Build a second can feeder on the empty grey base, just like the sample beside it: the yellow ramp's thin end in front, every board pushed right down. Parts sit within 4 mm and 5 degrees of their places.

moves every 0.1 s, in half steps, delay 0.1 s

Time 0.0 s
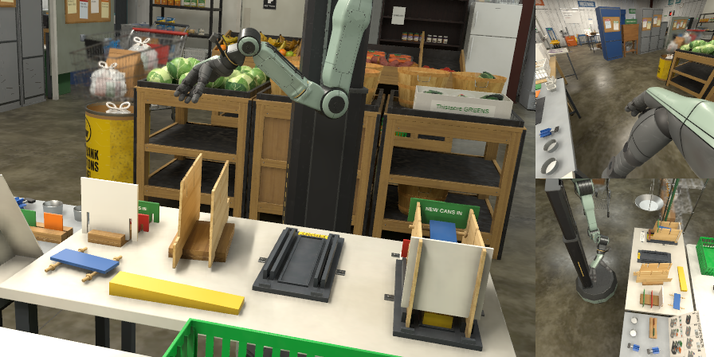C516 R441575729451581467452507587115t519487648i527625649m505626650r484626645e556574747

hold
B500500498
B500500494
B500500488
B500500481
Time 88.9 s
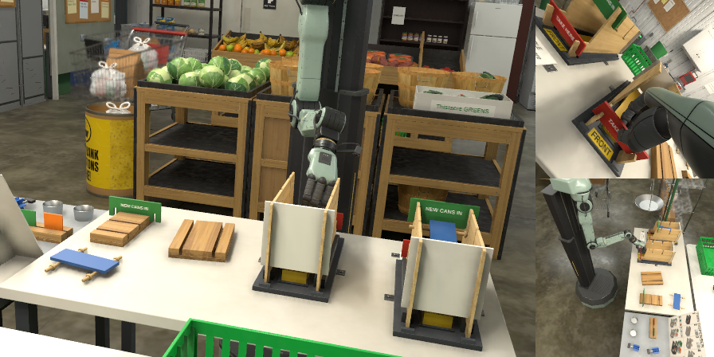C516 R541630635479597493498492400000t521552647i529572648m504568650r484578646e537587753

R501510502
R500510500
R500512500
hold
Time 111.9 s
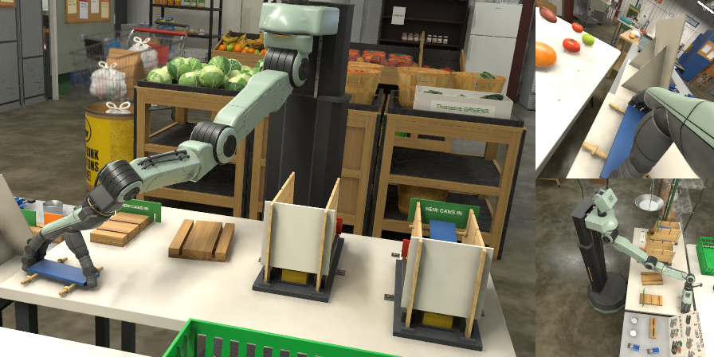C516 R396648553495599486407500536115t520472639i527638640m505638640r484638638e471586629

Rt500532509i500480508m500488505
hold
Rt499531508i500479507m500487504r500497501
Rt498530508i500478507
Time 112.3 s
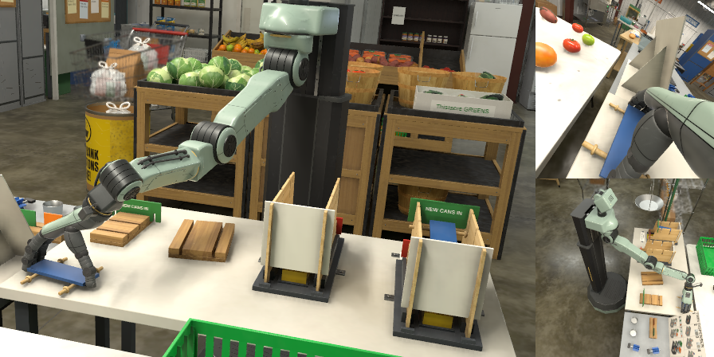C516 R396648553495599486407500536115t521474640i527638641m505638642r484638638e471586629

R500500500
R502494499e501494502
R500482500e501484502
R500470500e498472501
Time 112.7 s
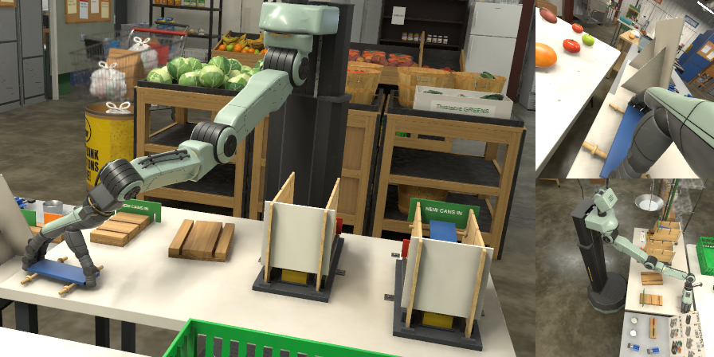C516 R396647553495599487407500536115t520474640i527638641m505638642r484638638e471586629

R501462502e500466500
R500456500e501464502
R500456500t498530508m501487503r501496501e500464500
R500458500e500464500
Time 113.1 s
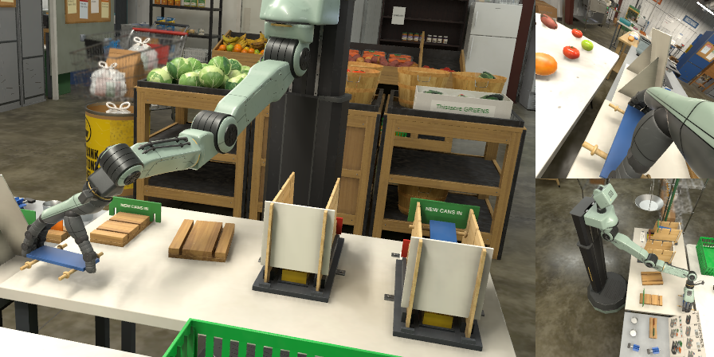C516 R396638553495599486407500536115t520474640i527638641m505638642r484638638e471579629

R500464500e500464500
R500466500e500466500
R500468500e501468502
R500468500e501468502
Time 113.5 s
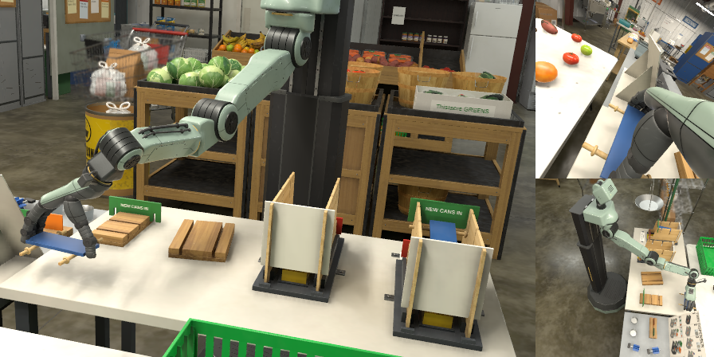C516 R396630553495599486407500536115t519474640i527638641m506638642r484638638e471572629

R500466500e501466502
R500464500e501466502
R500468500e501466502
R501468502e501466502
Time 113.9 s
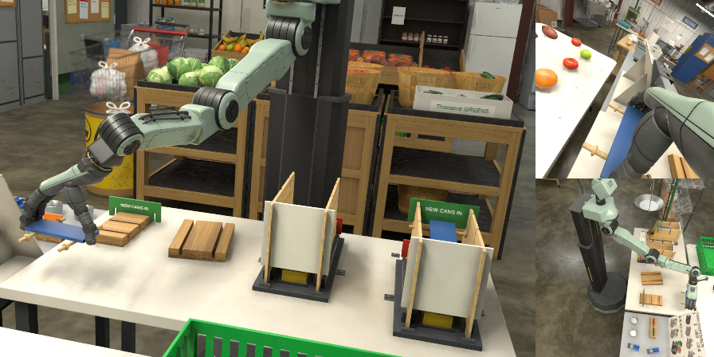C516 R396622553495599486407500536115t519474640i527638641m506638642r484638638e471564629

R500464500e501462502
R500462500e500462500
R500462500e500464500
R500466500e501466502
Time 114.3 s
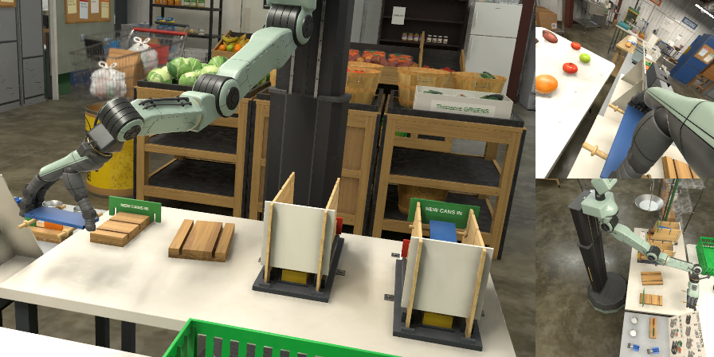C516 R396615553495599486407500536115t519474640i527638641m506638642r484638638e471556629

R500466500e501466502
R500464500e501466502
R500466500e500466500
R500466500e501466502
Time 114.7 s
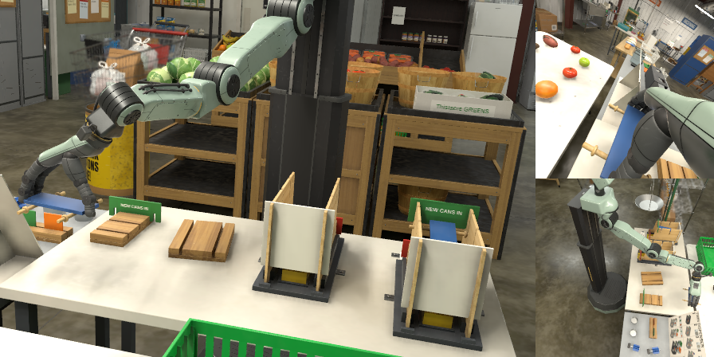C516 R396607553495599486407500536115t519474640i527638641m506638642r484638638e471549629

R500466500e501466502
R500466500t499529508i499480506m500486503r500497501e501466502
R501466502e501466502
R501464502e501462502
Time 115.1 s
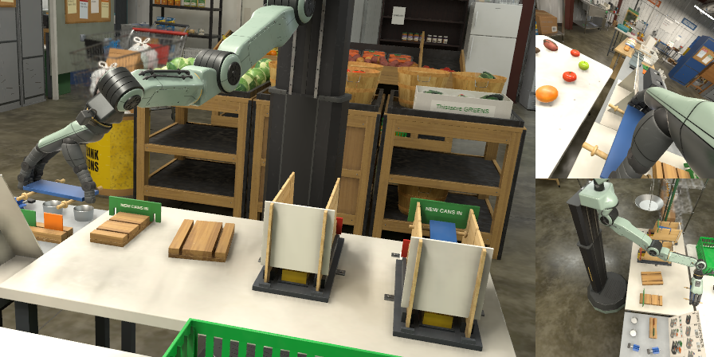C516 R396599553495599486407500536115t519474640i527638641m505638642r484638638e471541629

R500460500e500460500
R500462500e500462500
R500464500e500464500
R500466500e500464500
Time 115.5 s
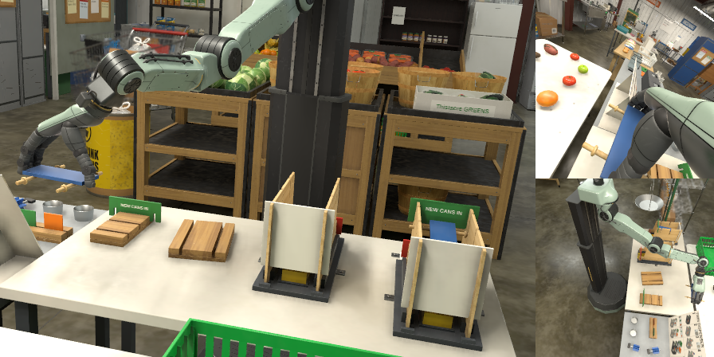C516 R396591553495599486407500536115t519473640i527637641m505638642r484638638e471533629

R500464500e500464500
R500462500e500464500
R500468500e500464500
R500476500e500464500
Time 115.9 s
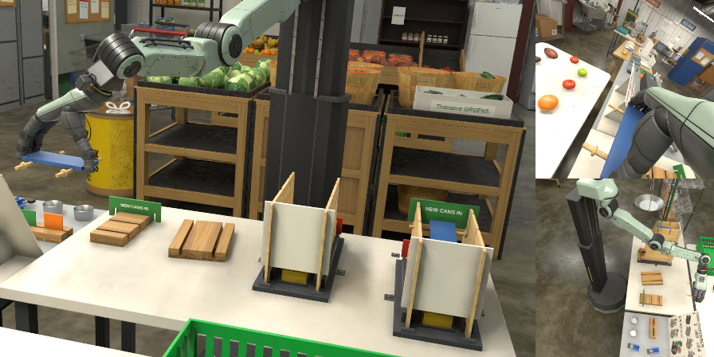C516 R396583553495599486407500536115t519473640i527637641m505637642r484638638e471525629

R500486500e500476500
Re501490502
hold
hold
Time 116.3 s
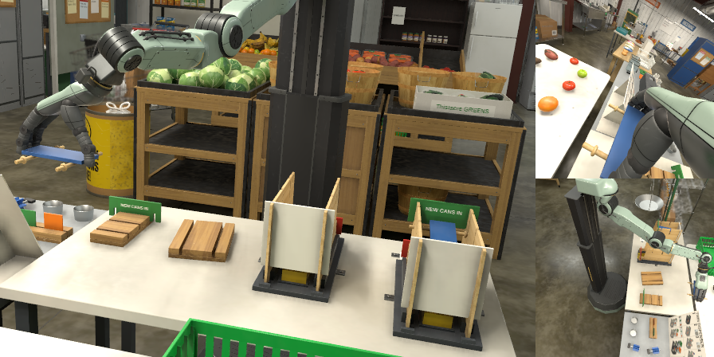C516 R396581553495599486407500536115t519473640i527637641m505637642r484638638e471519629

hold
R512498505498496501500
R524498508496492502500
R535502512497490504500
R538502514496488504500
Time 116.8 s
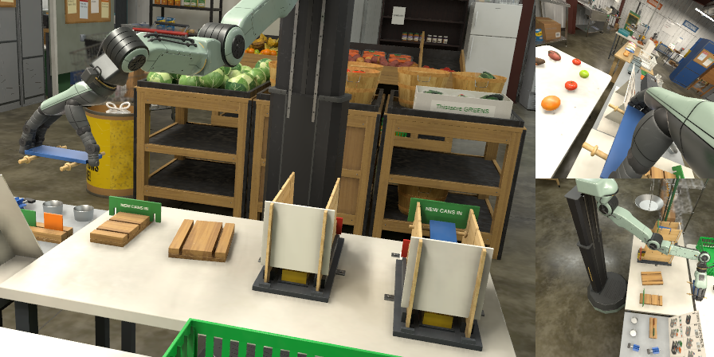C516 R399581554495599485406500533115t519473640i527637641m505637642r484638638e473527632

R542504517496486504500
R549504518496484504500
R557502521496480506500t500529509i499482506
R561504523496478506500
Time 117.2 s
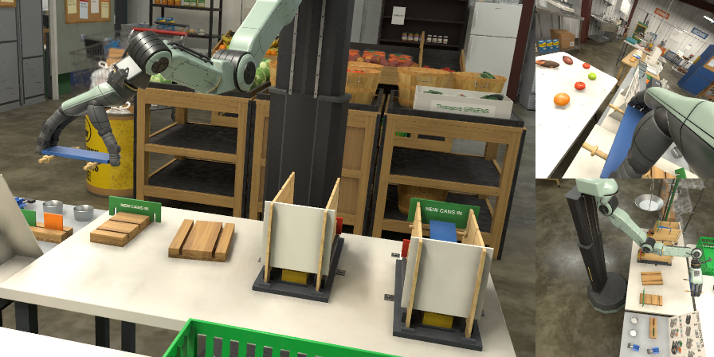C516 R408581557493598481403497522115t519473640i527637641m505637642r484638638e481543641

R571504525495476507500
R580504530495474507500
R588506532497470508500
R595506533497468508500
